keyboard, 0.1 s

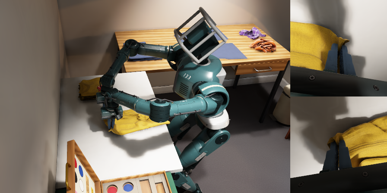R -192 1038 1151, -11 99 -5, 95 12 28, 4. L -149 1038 1028, -8 100 -5, -96 -9 -28, 6. Base. Camera 1100, 2 63 78, 100 -4 0

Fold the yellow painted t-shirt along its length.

R> d4 r9 w2 j2 x1 L> d5 r9 w1 j1 x1
